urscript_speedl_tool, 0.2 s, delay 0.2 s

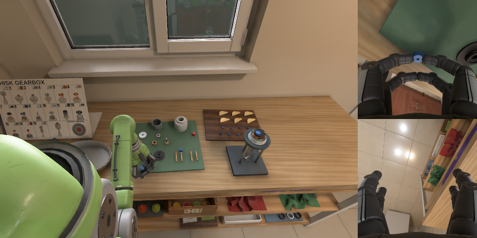R 582 520 109, 0 100 0, -38 0 93, 126, tips 18 -74 147, 18 74 147, -18 74 147, -18 -74 147. L -145 686 349, 19 97 -18, 68 0 73, 12, tips 18 14 130, 18 -13 130, -18 -6 130, -18 6 130. Base. Head 28 46. Camera 706, 0 72 70, 100 0 0

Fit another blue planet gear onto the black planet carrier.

speedl(in_tool([0.000, 0.000, 0.000, 0.00, 0.00, 0.00]), a=5) # right
rq_move(0) # right
set_thumb([0.000, 0.000, 0.000]) # right
set_index([0.000, 0.000, 0.000]) # right
set_middle([0.000, 0.000, 0.000]) # right
set_ring([0.000, 0.000, 0.000]) # right
speedl(in_tool([-0.115, 0.188, -0.070, -0.02, 0.01, -0.10]), a=5) # left
rq_move(255) # left
set_thumb([0.000, 0.000, 0.000]) # left
set_index([0.000, 0.000, 0.000]) # left
set_middle([0.000, 0.000, 0.000]) # left
set_ring([0.000, -0.006, -0.005]) # left
set_base([0.000, 0.000, 0.00])
set_head([0.00, 0.00])
